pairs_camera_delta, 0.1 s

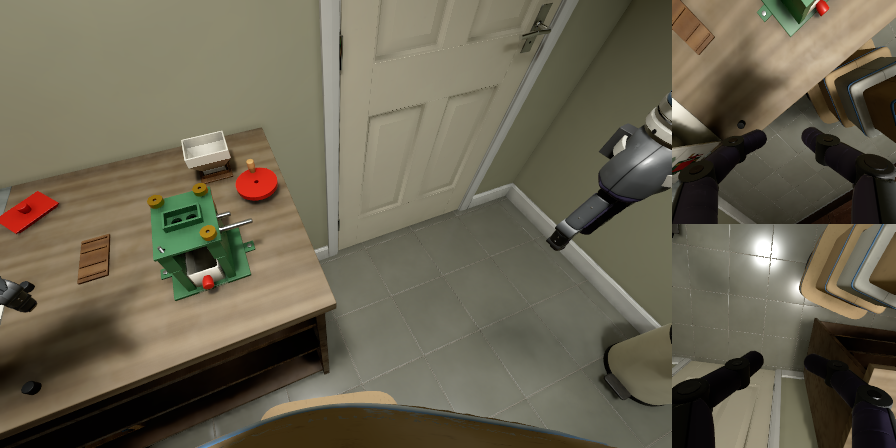R 299 12 385, 0 60 80, -89 37 -27, 35, tips 0 -26 146, 0 25 146. L -363 78 336, 0 59 81, 95 24 -18, 30, tips 0 24 146, 0 -23 146. Base. Camera 572, 0 -60 -80

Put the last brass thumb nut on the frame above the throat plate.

R: position x=-1 y=+0 z=+0 grip=+1 thumb thumb_x=+0 thumb_y=+0 thumb_z=+0 index index_x=+0 index_y=+1 index_z=+1 | L: position x=-1 y=+0 z=+0 grip=-1 thumb thumb_x=+0 thumb_y=+0 thumb_z=+0 index index_x=+0 index_y=+0 index_z=+0 | base forward=-3 left=-7 turn_left=+3.9
